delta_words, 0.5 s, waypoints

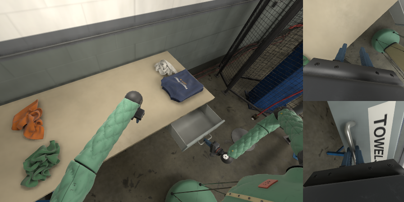R 582 1161 406, -48 41 78, -22 -91 34, 12. L -38 766 386, 0 100 0, 90 0 -43, 40. Base. Camera 1828, 7 82 57, 100 -9 0

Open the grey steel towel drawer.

R right 7 near 11 tipaway 0 close 11 L right 0 B500500500
